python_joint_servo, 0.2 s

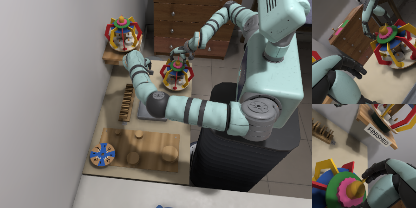R joints 30 70 -47 140 61 -106 122, 369 -263 169, 0 1 -100, 96 -29 0, 60, tips 13 3 104, 17 76 105, 4 75 106. L joints 87 20 -81 63 132 -58 -30, 499 -103 211, -2 -3 -100, 5 100 -3, 61, tips 13 -3 105, 18 -76 105, 3 -76 105. Torso joints 314. Base. Camera 243 674 1082, 15 -56 -81, -97 -25 0
right.servo_j([0.523, 1.227, -0.819, 2.437, 1.061, -1.853, 2.124])
right.gripper.move(0.060)
right.move_thumb(0.013, 0.003, 0.104)
right.move_index(0.017, 0.076, 0.105)
right.move_middle(0.004, 0.075, 0.106)
left.servo_j([1.510, 0.355, -1.410, 1.095, 2.310, -1.017, -0.524])
left.gripper.move(0.061)
left.move_thumb(0.013, -0.003, 0.105)
left.move_index(0.018, -0.076, 0.105)
left.move_middle(0.003, -0.076, 0.105)
torso.move(0.314)
base.move(0.000, 0.000, 0.000)

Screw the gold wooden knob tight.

right.servo_j([0.527, 1.231, -0.816, 2.441, 1.071, -1.858, 2.126])
right.move_thumb(0.013, 0.002, 0.105)
right.move_index(0.017, 0.077, 0.105)
left.move_thumb(0.013, -0.002, 0.105)
